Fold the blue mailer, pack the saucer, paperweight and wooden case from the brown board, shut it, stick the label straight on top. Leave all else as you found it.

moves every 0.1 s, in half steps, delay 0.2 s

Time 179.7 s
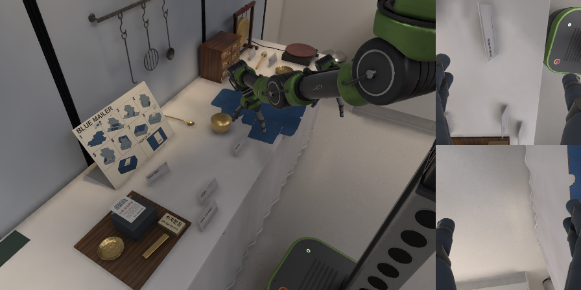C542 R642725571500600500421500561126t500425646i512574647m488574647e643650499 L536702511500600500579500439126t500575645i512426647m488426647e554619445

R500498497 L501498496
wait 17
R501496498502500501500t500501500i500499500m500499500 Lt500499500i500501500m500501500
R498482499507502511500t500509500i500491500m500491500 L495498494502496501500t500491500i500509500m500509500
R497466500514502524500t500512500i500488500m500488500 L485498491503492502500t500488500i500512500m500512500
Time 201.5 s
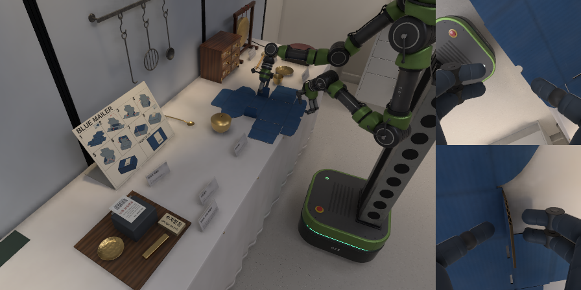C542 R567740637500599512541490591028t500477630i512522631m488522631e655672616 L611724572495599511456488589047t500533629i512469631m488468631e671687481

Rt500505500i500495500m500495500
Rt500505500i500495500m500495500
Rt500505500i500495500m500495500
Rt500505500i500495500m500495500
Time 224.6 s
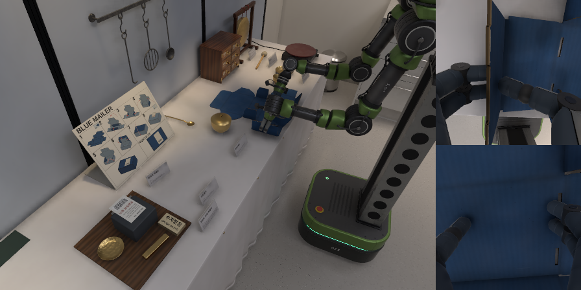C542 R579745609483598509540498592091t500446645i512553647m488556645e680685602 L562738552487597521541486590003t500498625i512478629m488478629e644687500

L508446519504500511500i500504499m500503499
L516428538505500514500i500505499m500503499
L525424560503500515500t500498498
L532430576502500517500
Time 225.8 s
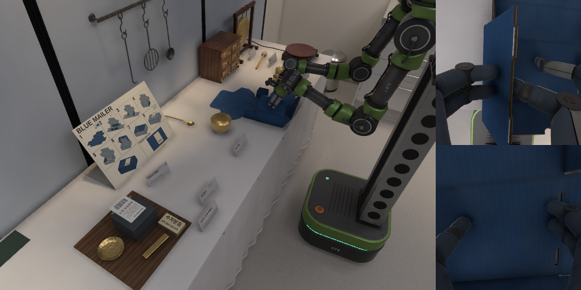C542 R579745609483598509540498592091t500446645i512553647m488556645e679685602 L572719576468592524543491590004t500500629i512481629m488477628e652688501

hold
hold
hold
Lt500496497i500501500m500503501
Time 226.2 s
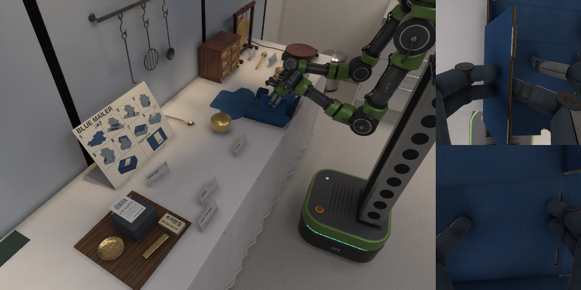C542 R579745609483598509540498592091t500446645i512553647m488556645e680685602 L572718577467591524543491590003t500499628i512480629m488477628e652688501

L497506500t500500501i500500501m500501500
Lt500502500i500499500m500499500
L498502499t500503500i500497500m500497500
L496490495t500503499i500495500m500497500
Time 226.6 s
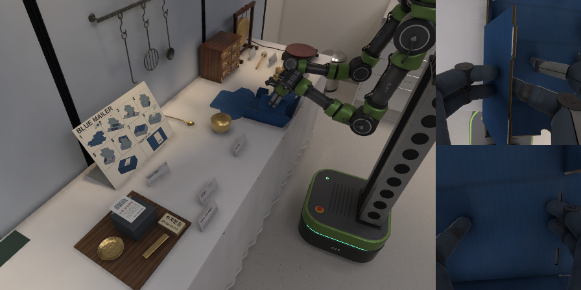C542 R579745609483598509540498592091t500446645i512553647m488556645e680685602 L572719577468591525543491590006t500501629i512480629m488476629e652688501

L495476491t500512500i500491501m500492504
L491454483500500497500t500524500i500484510m500481516
L487438475498500496500t500528508i500479517m500477518
L488438476t500525508i500485514m500475513
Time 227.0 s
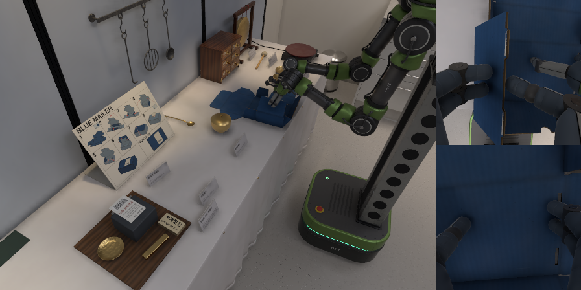C542 R579745609483598509540498592091t500446645i512553647m488556645e680685602 L572716576468591525543490590020t500509629i512473630m488469632e652688501

L489452481m500491504
L493472489m500503500
L496486495498500499500i500502499m500508499
L498496499i500504496m500508499
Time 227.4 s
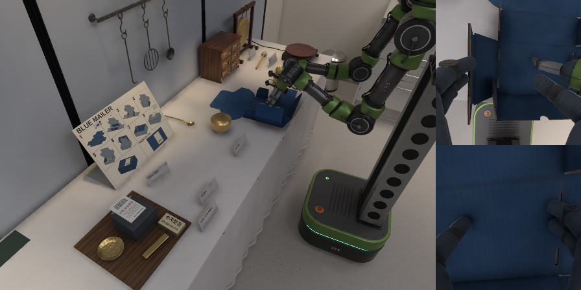C542 R579745609483598509540498592091t500446645i512553647m488556645e680685602 L570706572469592525543490590070t500538637i512455646m488447648e649688503

Li500504494m500507499
Li500504493m500507496
Lm500506494
R503516502t500504500i500495499m500492501 Lm500506493
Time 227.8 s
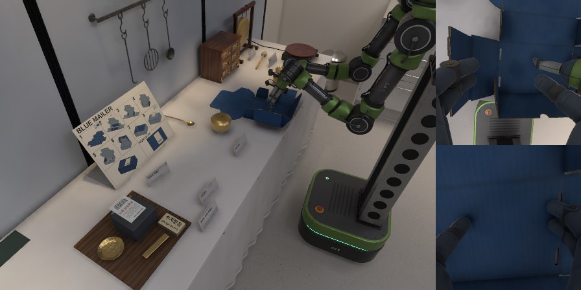C542 R579745609483598509540498592091t500446645i512553647m488556645e680685602 L570706572470592524543491590064t500538637i512460642m488455646e649688503

R503504502t500509501i500491500m500489502 Li500501500
R509484507499498502500t500514501i500489500m500485502 L500502510498500499500
R517462518496498502500t500515500i500491500m500485501 L503504522494498495500m500500499
R528438532489498504500t500512499i500491499m500486500 L506510545487498490500
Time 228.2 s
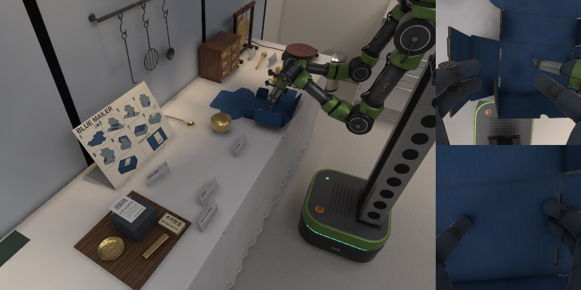C542 R580744609484598509539498592079t500451646i512545647m488551647e680685602 L569706572470592524542491590059t500538637i512462638m488463639e648688503

R542422550485496506500t500511499i500490498m500489498 L509516573478496486500
R551420562481496508500t500498497i500501496m500500496 L511524584475496483500
R540444549t500504485i500495485m500495485 L508522565480496487500
R522470527t500500495i500504500m500504500
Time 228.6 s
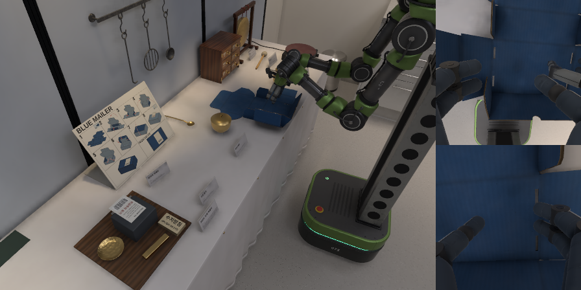C542 R584735614481598503538504592054t500464645i512535645m488536646e683686603 L570708580475596516541495591059t500538637i512463639m488462638e644687507

Rt500496499i500504499m500504499
R501496498498500499500t500502493i500498493m500498493
Rt500502493i500497493m500497493
R501500498t500503493i500497493m500497493
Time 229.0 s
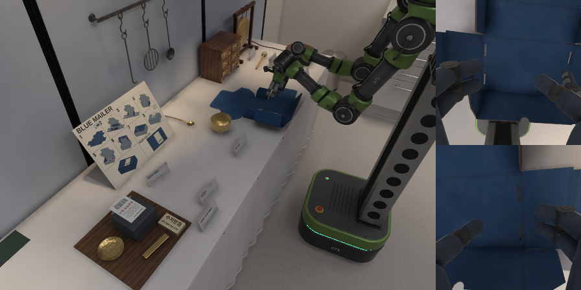C542 R588730619479598498537510592059t500462638i512538641m488538641e686686605 L571711586480598509539500592059t500538637i512463639m488462638e639684514

Rt500501500i500500499m500499500
R505494504499500502500t500501499i500500499m500499499 L502502504498500499500
R517478518495498504500t500504499i500498500m500497500 L505514514495500496500
R534464529489502504500t500507497i500495499m500495498 L506534522492498497500
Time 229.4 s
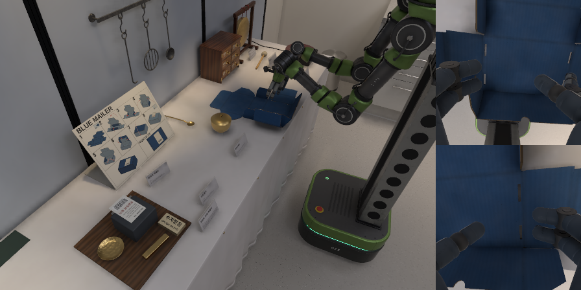C542 R588730619480598497537510592050t500466631i512533633m488534633e685686605 L571711586480597509539500592059t500538637i512463639m488462638e639684513

R548460527485512503500t500499500i500500499m500501500 L504566521
R560468514480524503500t500498500i500500498m500501498 L505594514
R568482494479540504500 L503612502
R574494476478554503500 L503618500
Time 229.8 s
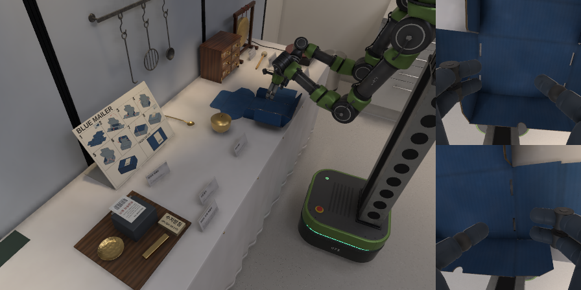C542 R593724623477597492540517590045t500469630i512531632m488531633e688687605 L571718589481598505539502592059t500538637i512463639m488462638e638684515

R578502464476562502500 L502614497
R579506460476564502500 L502602497
R578510462475564503500 L501580498
R571516467476560504500 L501560498
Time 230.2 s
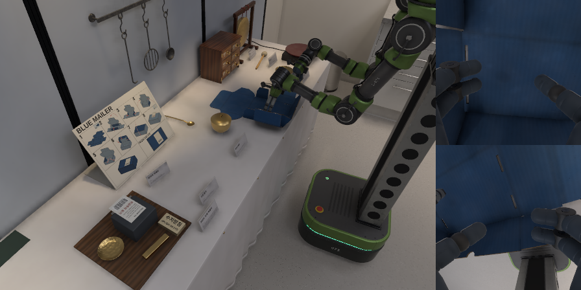C542 R606723619472595486567530568047t500468630i512531631m488532631e708689595 L571739590481598505538503592059t500538637i512463639m488462638e640685514

R557528476481550505500 L501544498
R537546485485538509500 L501534498
R511568499489526511500
R494584511492518514500 Lt500501501
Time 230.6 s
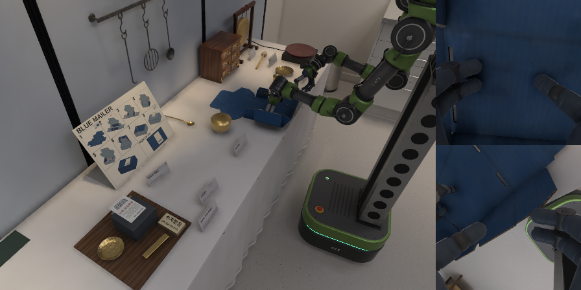C542 R616727614465592484583539540047t500468630i512531631m488532631e724686585 L571747590481598506538502592059t500538636i512463639m488462637e640684514

R485578516495512514500
R486558515497508510500 L500522497498500499500t500502502
R491532508
Lt500503502m500502503
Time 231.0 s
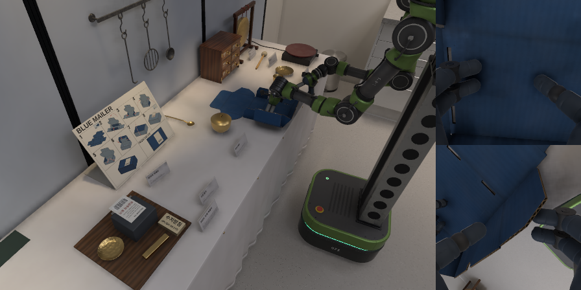C542 R615739616457589484583546531047t500468630i512531631m488532631e725686584 L571747590481598506539502592058t500537636i512463639m488461637e640684514

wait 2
Lt500504502m500502503
hold
Lm500503503
R496502502 Lm500503504
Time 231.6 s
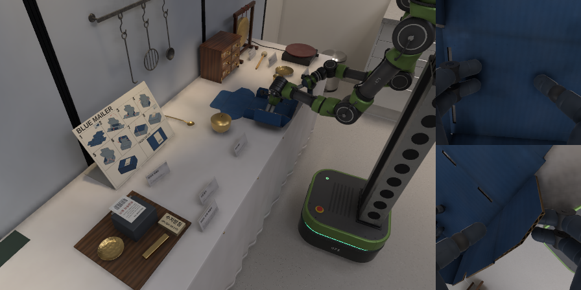C542 R615741617456588484583547530047t500468630i512531631m488532631e724686584 L571747590482598506539502592059t500538637i512463639m488462637e639684514

hold
L501522498
Lt500504502
Lm500502503
hold
R497500500
R487498507500494500500 Lt500505502
R473494515499484502500
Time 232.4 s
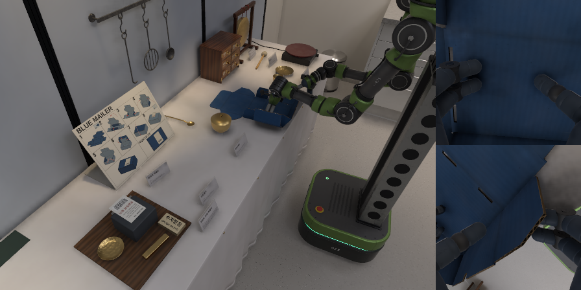C542 R614741617456588484583547530047t500468630i512531631m488532631e724686584 L571746590481598505538502592059t500538637i512463639m488462638e639684514

R454490523498470503500
R442488526496456505500
R436488521495442506500
R437488509494434508500
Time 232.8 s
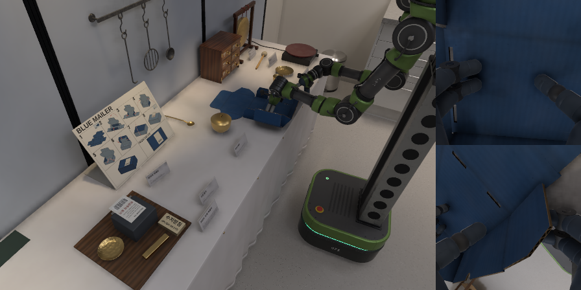C542 R610740619457588479579548539047t500468630i512532631m488532631e719687587 L571746590481598505539502592059t500538637i512463639m488462638e639684514

R438488492490430510500
R437490477485430513500
R440492456482434514500 Lt500506501m500501502
R449494438480440513500
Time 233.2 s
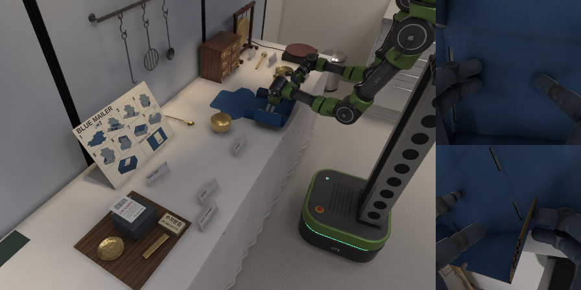C542 R599738618465583458553555564047t500468630i512532631m488532631e696688603 L571746590481598505539502592059t500538637i512463639m488462638e639684514

R470500424481456511500
R494508417484474508500m500498500
R515516425
R522516442
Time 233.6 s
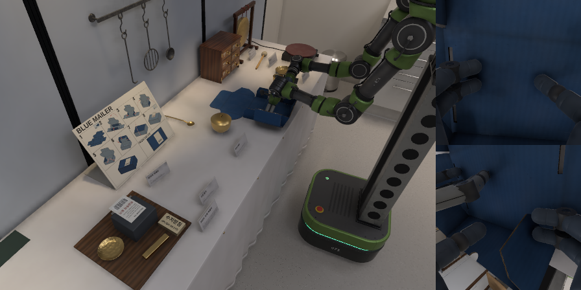C542 R593738607474576440530565570048t500468630i512532631m488533631e684685609 L571746590482598505539502592059t500538637i512463639m488462638e639684514

R515508474 Lt500506502
R504496505 Lm500501503
R489480537503502500500 Lt500507502
R479466557505500496500
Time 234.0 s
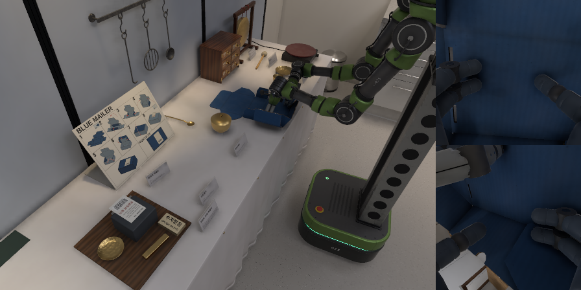C542 R596739600474575439529567569047t500468630i512532631m488531631e688686607 L571746590481598505539502592059t500538637i512463639m488462638e639684514

R480446552511500499500m500500499
R487426536516500502500
R500416520519502505500
R505416514522502504500m500501500
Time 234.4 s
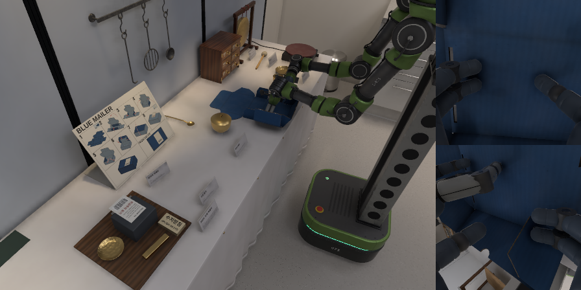C542 R593733607475577442529564571047t500468630i512532631m488531630e685685609 L571746590482598505539502592059t500538637i512463639m488462638e639684514

R510436526527502498500
R516462548533500487500
R524492574538500477500 Lm500500503
R528510598546502470500
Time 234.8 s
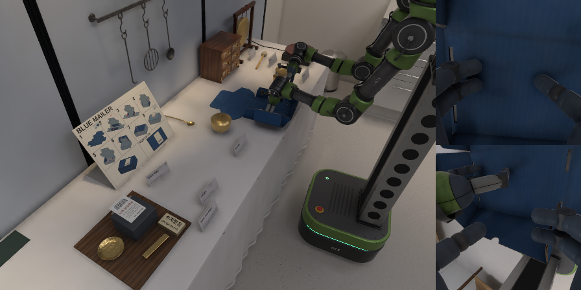C542 R594720612474586455530551581047t500468630i512532631m488532630e688686607 L571746589482598505539502592059t500539637i512463639m488463638e639684514

R531526610547502468500
R533538614547504468500
R532554613535502474500
R528566608
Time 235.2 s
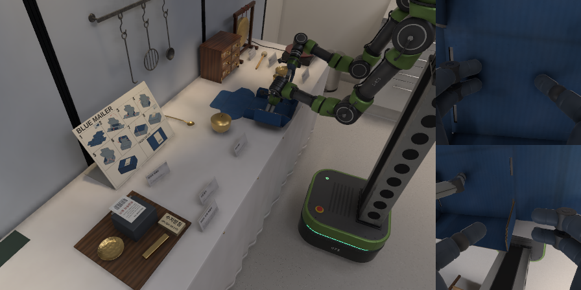C542 R600723630489597480537523590047t500468630i512532631m488532630e684685611 L571746589482598505539502592059t500539637i512463639m488463638e639684514

R526578601 Lt500507502
R522584596 Lm500499503
R519576580
R513558561
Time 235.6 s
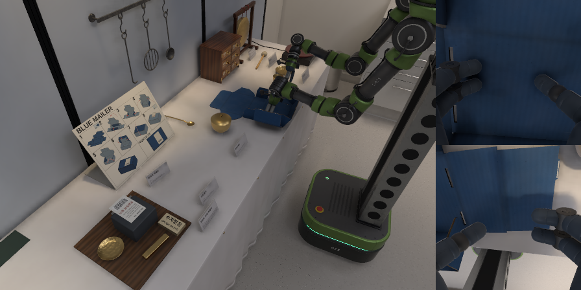C542 R604734646495599488539513591047t500468630i512532631m488532630e681684615 L571746590482598505539502592059t500538637i512463639m488462638e639684514

R507536536 Lt500508502
hold
R501506506
hold
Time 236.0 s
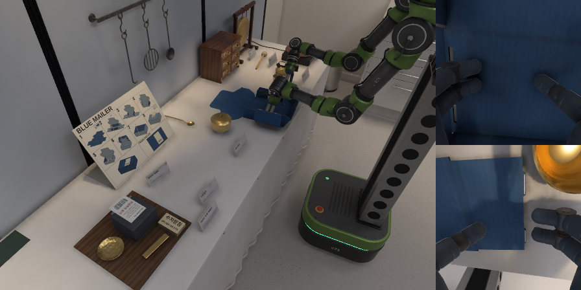C542 R606743655495599488539513591047t500468630i512532631m488532630e679682621 L571746590482598505539502592059t500538637i512463639m488462638e639684514

hold
R498512499
R498524496
R498534496
R498536496
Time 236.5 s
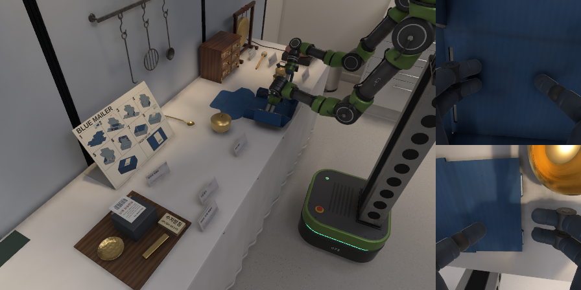C542 R606743656495599488539513591047t500468630i512532631m488532630e679681621 L571746590482598505539502592059t500538637i512463639m488462638e639684514

R497526498 Lm500499503
Lt500509502
R495504494 Lt500509501
R494504485
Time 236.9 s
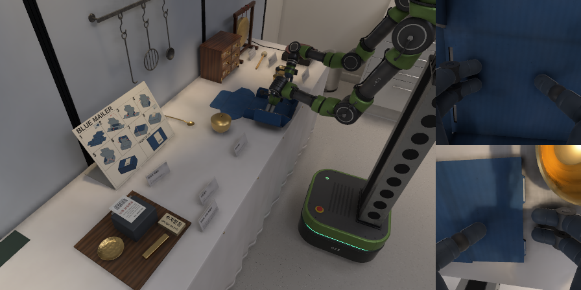C542 R606749655495599488539513591047t500468630i512532631m488532630e678681621 L571746590482598505539502592059t500538637i512463639m488462638e639684514

R490504480m500500501
R492504478
hold
R497502490i500500501m500499501
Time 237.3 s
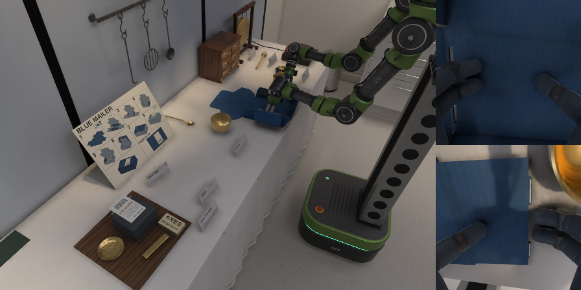C542 R605749653495599489538512591047t500468630i512531630m488532630e678681620 L571746590481598505538502592060t500540637i512463639m488462638e639684514

R498492493500500503500 Lm500498503
R499478494501500506500 Lt500507502
R499462492498500509500i500497500m500497500
R497450490493500512500
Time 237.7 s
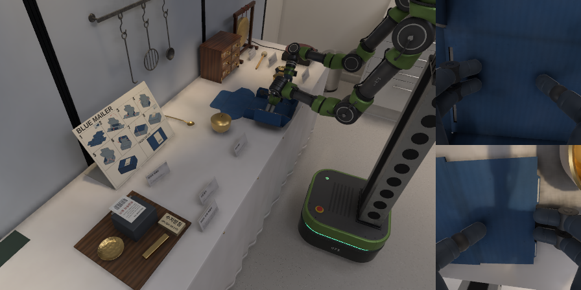C542 R604749652495599489539512591049t500468630i512534631m488534631e679682619 L571746590481598505538502592060t500540637i512463639m488462638e639684514

R494446485484498518500i500496499m500496499 Lt500507502
R493446479474498520500m500495499
R493454477467496523500i500495499m500494499 Lm500499503
R491460475463496525500i500494498
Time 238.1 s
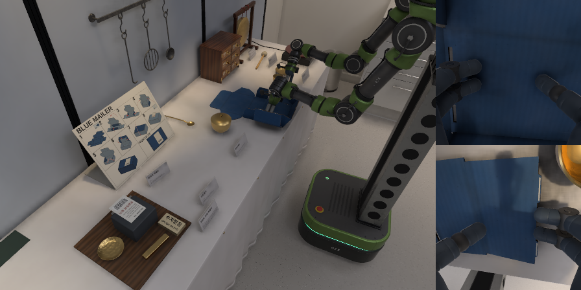C542 R604741651489598486538517591050t500468630i512535632m488535632e681683618 L571746590482598505538502592060t500539637i512463639m488462638e639684514

R491466475460496525500i500499499m500491498 Lt500507502
R490472474460496525500i500501500m500490498
R488476470460496525500m500489498
R487482465463494525500m500490500
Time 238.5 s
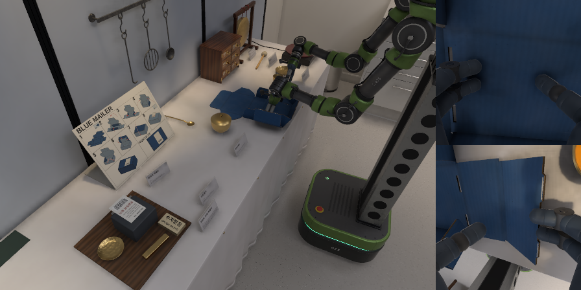C542 R603733647475590465531541586048t500468630i512530630m488536630e682682621 L571746590481598505538502592060t500539637i512463639m488462638e639684514

R485492458469496524500
R482502451477496520500i500503501m500496502
R483516454490498513500m500500503
R485524461504500505500m500504504
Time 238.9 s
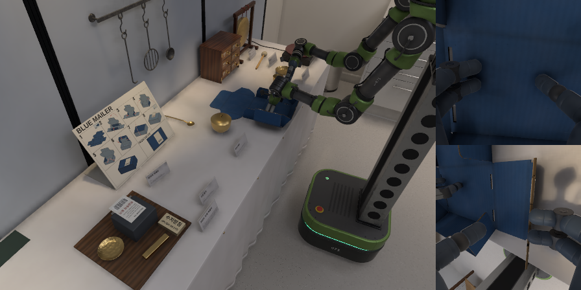C542 R600728642465578449522560577042t500468630i512529630m488524627e682682622 L571746590481598505538502592060t500539637i512463639m488462638e639684514

Rm500507504 Lt500506501
R494508488m500506503
R498504496m500506503 Lm500500502
Rm500505502
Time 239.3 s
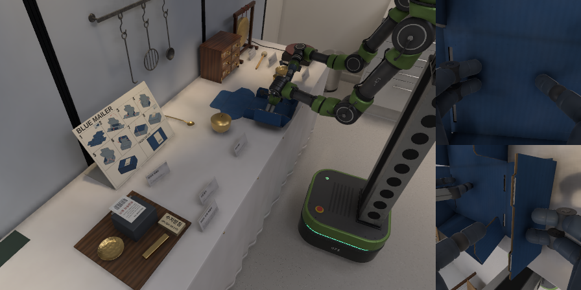C542 R598731636463577448519561577044t500468630i512532631m488526630e683683619 L571746590482598505538502592060t500539637i512463639m488462638e639684514

Rm500503501
hold
Rm500500499
R498502499503502500500t500504499m500500501
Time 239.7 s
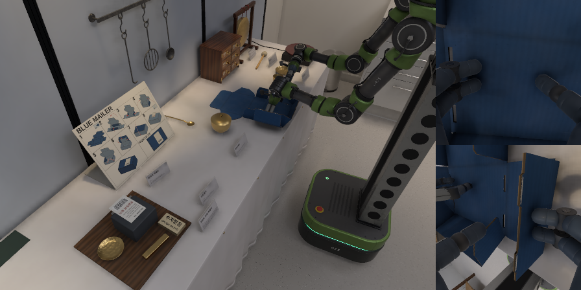C542 R598731636462577449520561577048t500468630i512532630m488533632e683683619 L571746590482598505538502592060t500539637i512463639m488462638e639684514

R499504502508502496500m500499500 Lm500500503
R499508504515504494500t500505500 Lt500505502
R501510506519504492500t500505500m500499500
R501512506523506490500t500505500
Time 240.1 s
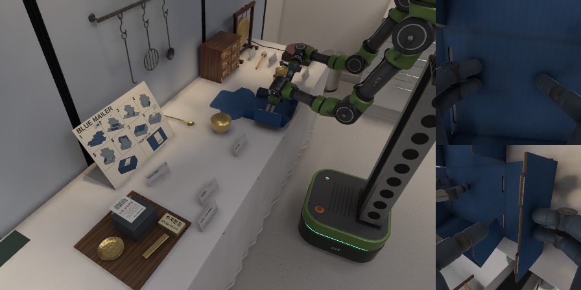C542 R598732636463579451521558578045t500471629i512533630m488534632e683683618 L571746590482598505538502592060t500539637i512463639m488462638e639684514

R501512506525506491500t500505500
R499512507526506490500t500505500
R501512508526506490500t500505500
R501512508526506490500t500505500
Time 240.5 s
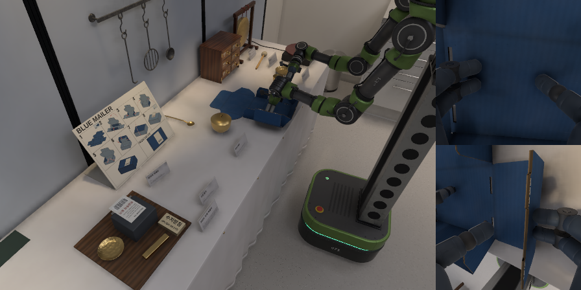C542 R599734638466587465527545585038t500478629i512533630m488533632e686685615 L571746590482598506538502592060t500539637i512463639m488462638e639684514

R501512508526506490500t500505500 Lt500505501
R499512507526504490500t500505500
R499512507526504490500t500505500
R499512507526506490500t500505500i500499500
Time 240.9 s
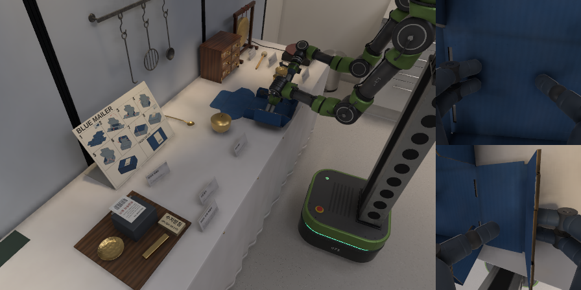C542 R599736640470593480532530590032t500484629i512533631m488533632e687686612 L571746590482598505538502592060t500539637i512463639m488462638e639684514

R501510506522506492500t500505500
R499508504518504493500t500505500
Rt500505500
Rt500505500
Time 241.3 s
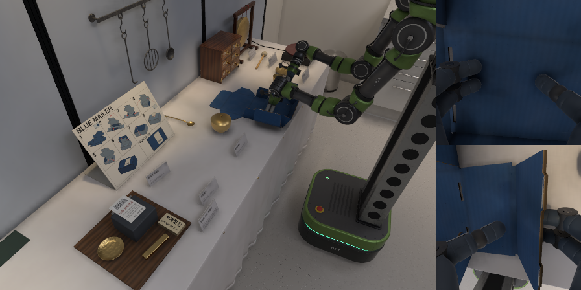C542 R599738641474596492535517592027t500489629i512533631m488533632e688686610 L571746590482598505538502592060t500539637i512463639m488462638e639684514

Rt500500499i500498500m500499500 Lt500504502
Rt500501498i500496499m500496499 Lm500501503
R500500500t500503496i500493498m500494498
Rt500505496
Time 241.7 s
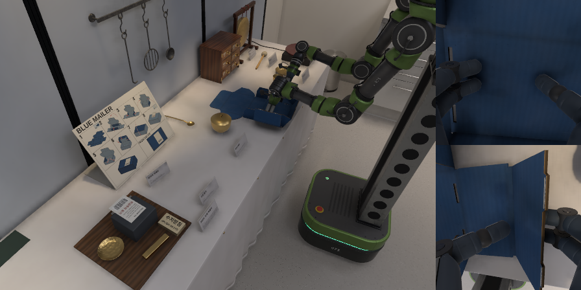C542 R599738641475597495536514592022t500493628i512532630m488532632e688686609 L571746590482598505538502592060t500539637i512463639m488462638e639684514

Rt500505497i500493499m500495497
Rt500504499m500496498
Rt500503500i500495499
Rt500503500m500497499 Lt500504501
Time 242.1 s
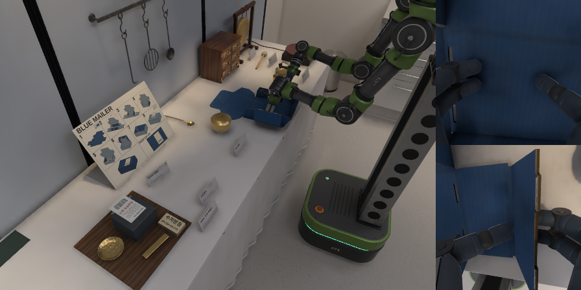C542 R599738641475597495536514592010t500498625i512526629m488526629e688686609 L571746590482598505538502592060t500539637i512463639m488462638e639684514

Ri500496499
Rt500502500i500496500m500497500
Rt500502500i500496500
R498488499502500501500t500502500i500496500m500498500
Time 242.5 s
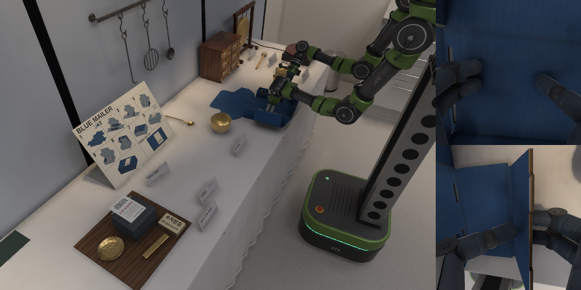C542 R599738641475597495536514592005t500501625i512523629m488523628e688686609 L571746590482598505538502592060t500539637i512463639m488462638e639684514

R498472496504500505500t500502500i500496500m500498500
R491448483505500509500t500502500m500498500
R484428465507500513500t500503500i500496499m500498500 Lm500502503
R474424445509500515500m500497500
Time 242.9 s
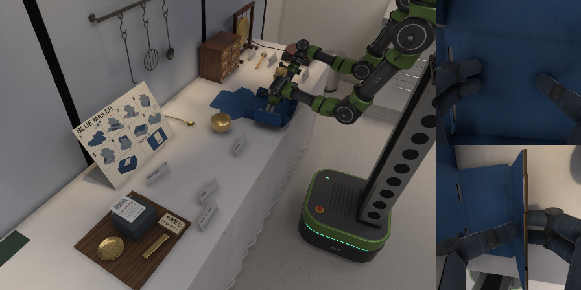C542 R599735641474596496536513592001t500503625i512521629m488521629e689686609 L571746590482598505538502592060t500539637i512463639m488462638e639684514

R468428427510502513500t500503499i500495499
R462446412510502513500i500495498
R458462404510502513500t500503497
R462480412506500512500m500496499
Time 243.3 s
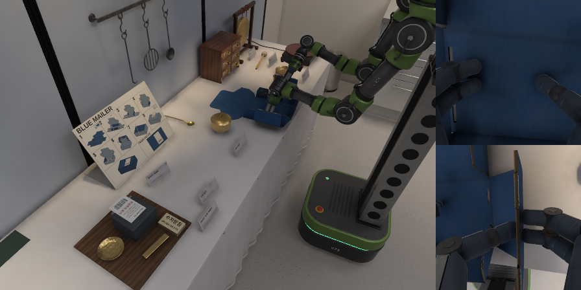C542 R594722630466594502535511593001t500503627i512520630m488521629e693688604 L571746590481598505538502592060t500539637i512463639m488462638e639684514

R468492430504500511500t500505495
R480500454i500497499 Lt500503502
hold
Rt500508494m500495501
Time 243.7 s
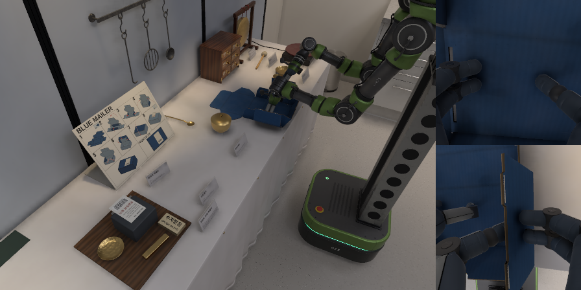C542 R589718617460592506535509593004t500500629i512519629m488522628e695688601 L571746590481598505538502592060t500539637i512463639m488462638e639684514

R498508499 Lt500503501
Lm500502502
hold
Rt500505496i500499500m500497501
Rt500501499m500499500
R499506502t500499500i500501500m500501500
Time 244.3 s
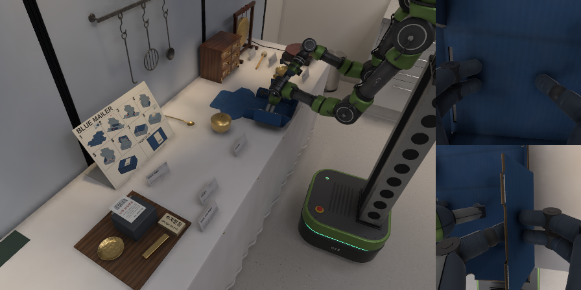C542 R588718616460591506535509593003t500500629i512519629m488523628e695688600 L571746590481598505538502592060t500539637i512463639m488462638e639684514

Rt500497500i500503500m500502500
R499498504t500497499i500504500m500503500 Lt500502501
R501486508t500492499i500507500m500506501
R505468514498500499500t500482500i500508501m500511508
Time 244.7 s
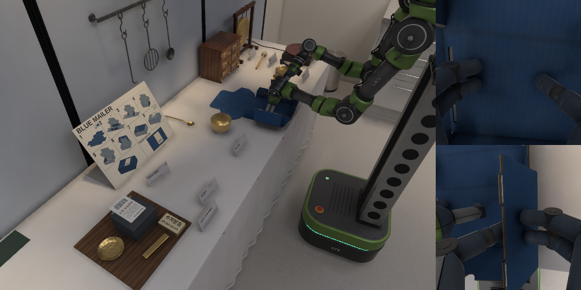C542 R588719616460591506535509593009t500497629i512522630m488525628e696688600 L571746590482598505538502592060t500539637i512463639m488462638e639684514

R508448522t500482501i500505501m500512509
R510436526498500496500i500500501m500510507
R509442525t500494500i500497500m500501499
R501458521501500496500m500495495
